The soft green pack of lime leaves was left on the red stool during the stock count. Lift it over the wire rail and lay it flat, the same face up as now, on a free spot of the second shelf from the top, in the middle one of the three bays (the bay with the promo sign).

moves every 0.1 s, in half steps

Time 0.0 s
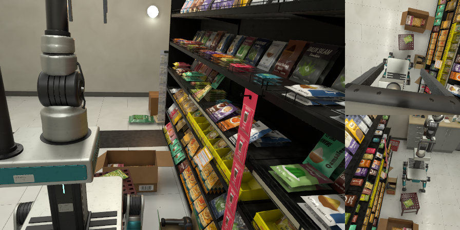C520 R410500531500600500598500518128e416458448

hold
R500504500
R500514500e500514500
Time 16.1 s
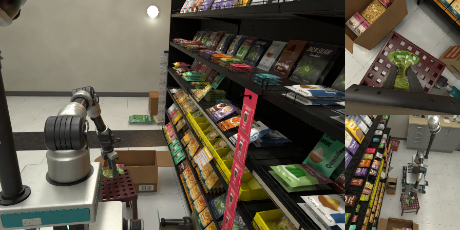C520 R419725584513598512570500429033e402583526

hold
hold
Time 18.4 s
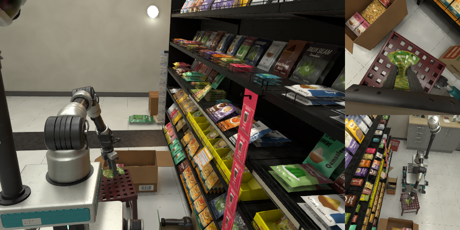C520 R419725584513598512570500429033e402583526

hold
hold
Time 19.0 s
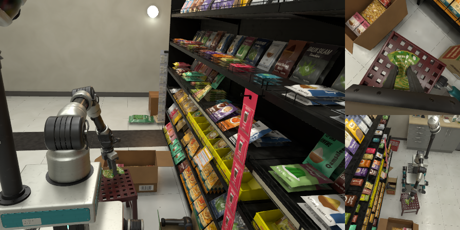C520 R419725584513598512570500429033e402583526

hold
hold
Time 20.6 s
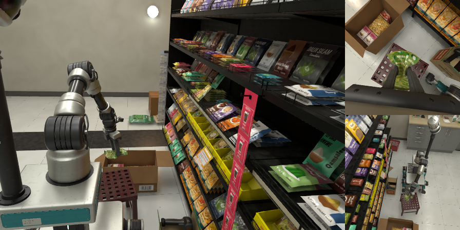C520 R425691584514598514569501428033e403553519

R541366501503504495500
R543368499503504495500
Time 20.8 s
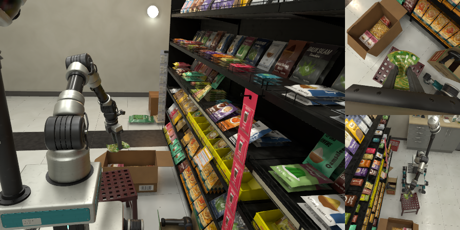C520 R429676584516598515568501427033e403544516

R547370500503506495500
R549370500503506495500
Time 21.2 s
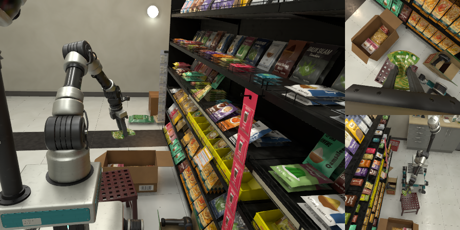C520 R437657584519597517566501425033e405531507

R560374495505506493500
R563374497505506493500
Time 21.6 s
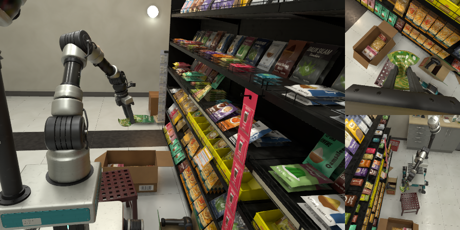C520 R447635583523595519563500423033e408521499

R569380487505508493500
R573380486507508492500
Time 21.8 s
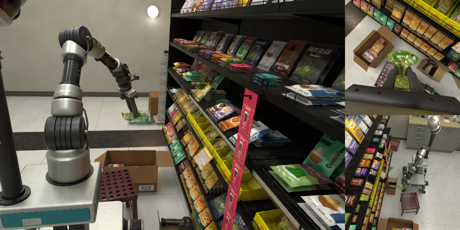C520 R453625582525595520562500421033e409517494

R574382482506508490500
R577384479506508490500
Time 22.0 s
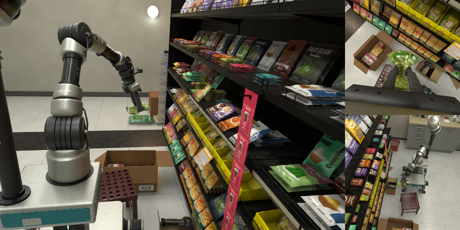C520 R461612581529593522559500420033e411513490

R578386475506508490500
R580386472506508490500
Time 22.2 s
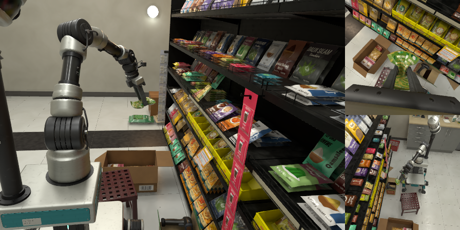C520 R468602579532592523558500418033e412510486

R581388468506508490500
R580392464506510490500
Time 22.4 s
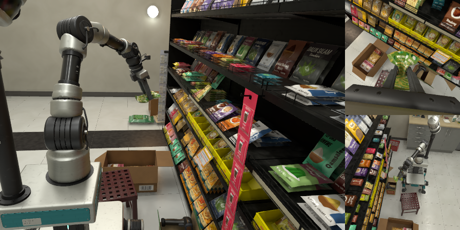C520 R475593576535591524556500417033e414508482

R581394460506510489500
R582394456506510489500
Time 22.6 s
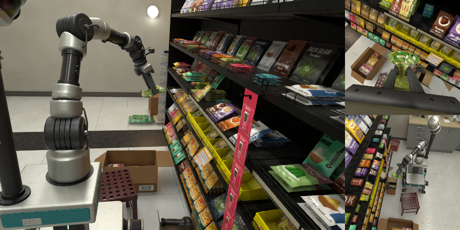C520 R482583572538589524553500415033e415505478

R586396453506510489500
R585398449508510488500
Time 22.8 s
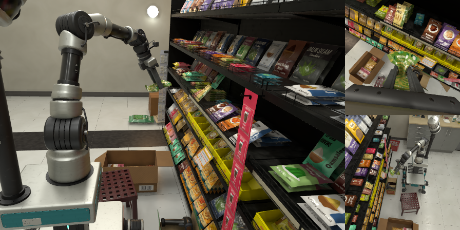C520 R489574568542587525551500414033e417504474

R584400443507510486500
R581402440507510486500
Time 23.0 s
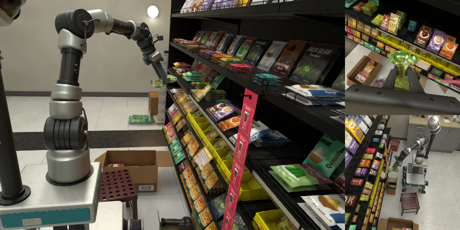C520 R496566563546585526548500412033e418502471

R582404435505510487500
R581408431505510487500
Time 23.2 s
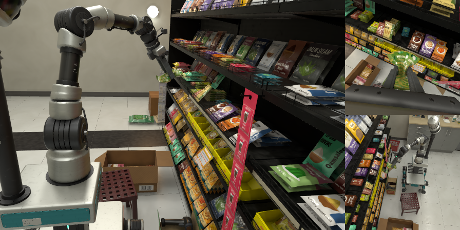C520 R503558558550583526546500411033e419500467

R582410425505512487500
R580410423507512486500
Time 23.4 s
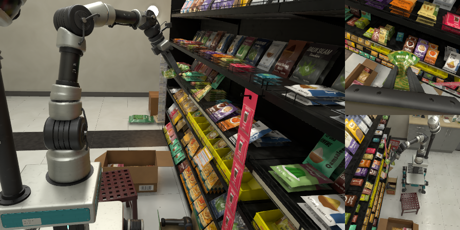C520 R510550551554580525543500410033e421499463

R580414417507512484500
R578416414507512484500
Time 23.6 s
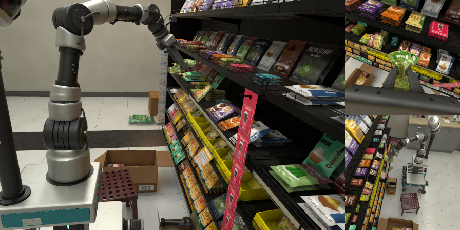C520 R515544546557578525540500408033e422498459

R576420408507512484500
R574422406507512484500
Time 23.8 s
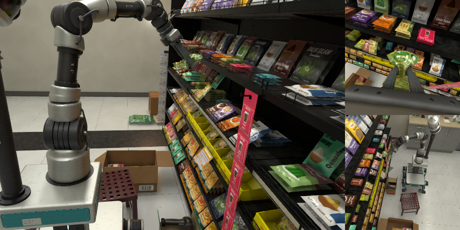C520 R524536536562574525536501407033e422497454

R573426400506514482500
R570430397504514483500
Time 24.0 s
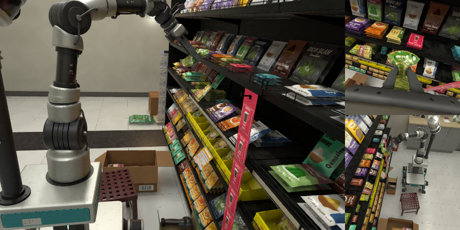C520 R528531530566571524534501406033e423496449

R567436393504514483500
R566440390504514483500
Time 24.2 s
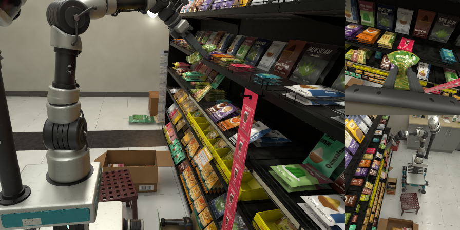C520 R536524519571567522529500404033e424496444

R564446388504514481500
R557452387504514481500
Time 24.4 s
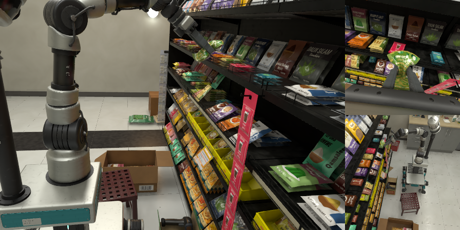C520 R541519509576562519525500403033e424496439

R549462397504512483500
R538472412503510485500
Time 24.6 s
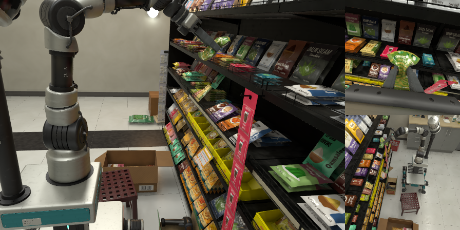C520 R545516500579558518522500402033e424496433

R528482432502508489500
R518490453500506492500
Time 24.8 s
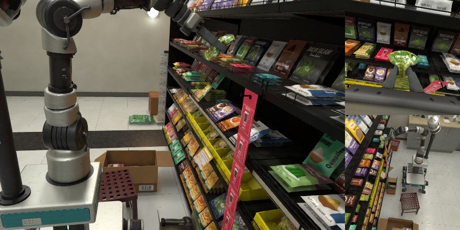C520 R548515494581556516519500402033e424496429

R511494473501504496500
hold
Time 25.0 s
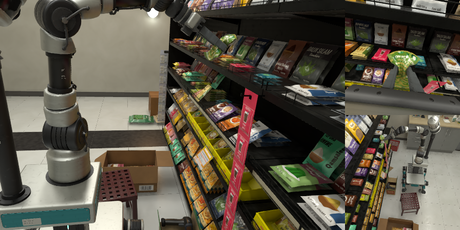C520 R549514492582555515518500402033e424496427

hold
hold
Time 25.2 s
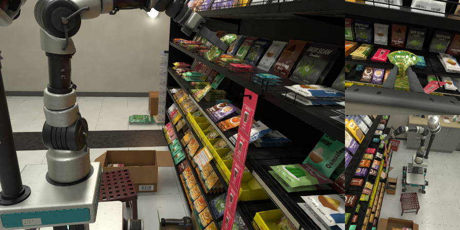C520 R549514492582555515518500402033e423496427

hold
hold
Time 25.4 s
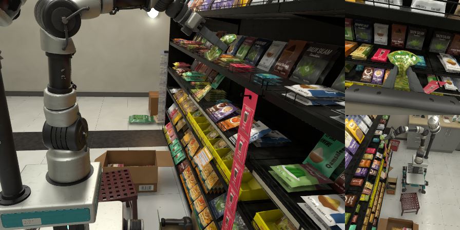C520 R549514492582555515518500402033e423496427

hold
hold
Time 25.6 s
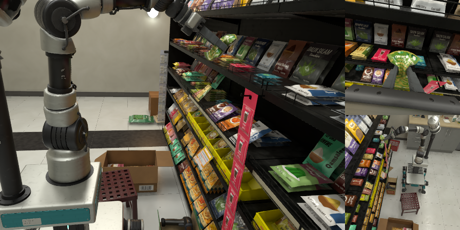C520 R549514492582555515518500402033e423496427

hold
hold
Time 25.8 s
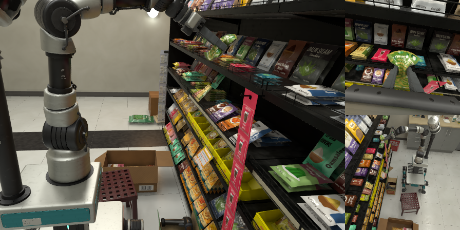C520 R549514492582555515518500402033e423496427

hold
R515500503
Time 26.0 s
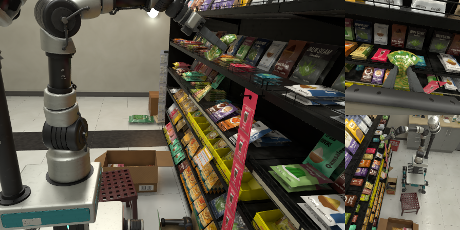C520 R549514492582555515518500402033e423496427

R530502506
R556502512
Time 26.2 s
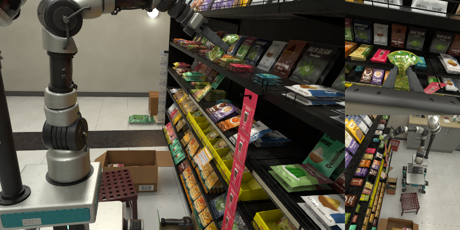C520 R552515492582555515518500402033e424496430

R573502515
R594498519
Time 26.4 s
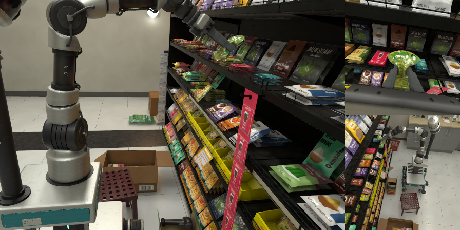C520 R558515494582555515518500402033e425496438

R607498520
R615498522
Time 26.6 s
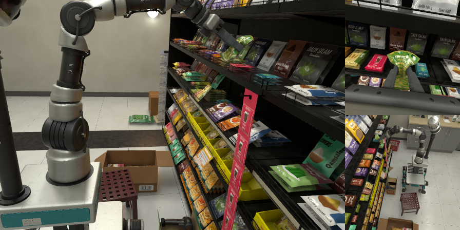C520 R567515496582555515518500402033e428497452

R618504524
R607518522500500500500
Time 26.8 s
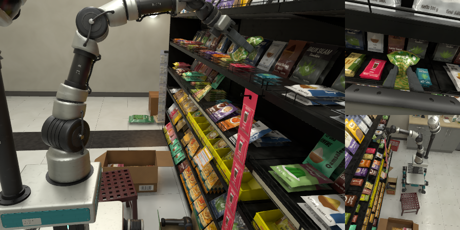C520 R578515498582555515518500402033e436501462

R592534519501500504500
R564550513500500508500
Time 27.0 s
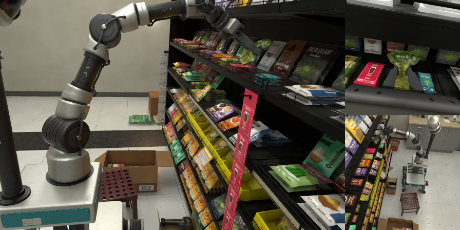C520 R585518499581557515518500402033e445505467

R538558506498500511500
R519560504499498513500
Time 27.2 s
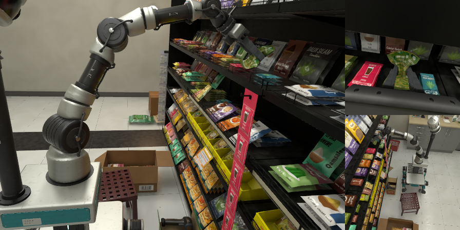C520 R588524500579560514518500402033e450508469

R511556504497498513500
R513552501499500513500
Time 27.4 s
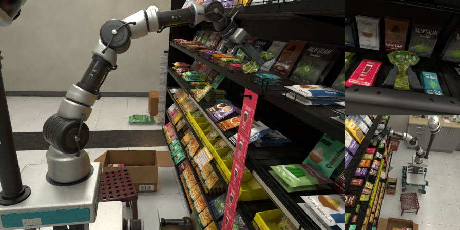C520 R590529500576563514518500402033e453510470

R513546503498500511500
R513538501499500506500
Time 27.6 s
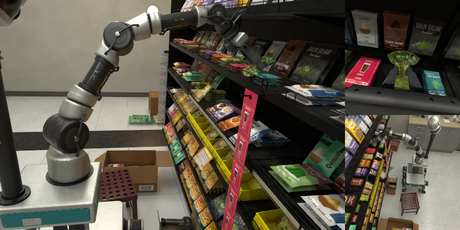C520 R591533500574565514518500402033e455511471

R513532501499500506500
R508520500
